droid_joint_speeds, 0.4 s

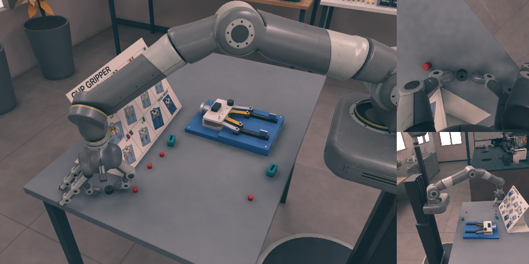R joints -21 68 10 58 -29 65 -25, 703 313 8, 0 -1 -100, 78 63 0, 31, tips 0 -28 158, 30 124 157, 0 26 160, -30 125 157. Torso joints 830. Base. Camera 183 821 750, 33 -72 -61, -91 -42 0

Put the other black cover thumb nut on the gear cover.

[0.00, 0.01, 0.00, 0.00, 0.00, -0.01, 0.00, 0.79, 0.000, 0.000, 0.000, 0.000, 0.000, 0.000, 0.000, 0.000, 0.000, 0.000, 0.000, 0.000, 0.000, 0.000, 0.000, 0.000]
